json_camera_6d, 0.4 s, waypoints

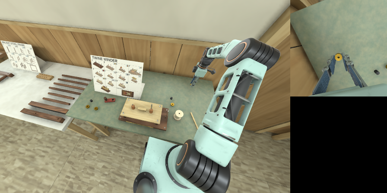R 410 -111 839, 0 57 82, -28 79 -55, 27. Base. Camera 692, 0 -57 -82
{"arm": {"position": [0.410, -0.111, 0.839], "rotation": [0.960, 0.229, -0.161, -0.280, 0.788, -0.548], "gripper": 0.027}, "base": [0.000, 0.000, 0.000]}

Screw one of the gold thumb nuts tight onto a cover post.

{"arm": {"position": [0.409, -0.111, 0.839], "rotation": [0.960, 0.228, -0.164, -0.281, 0.789, -0.546], "gripper": 0.000}, "base": [-0.039, 0.050, 0.000]}
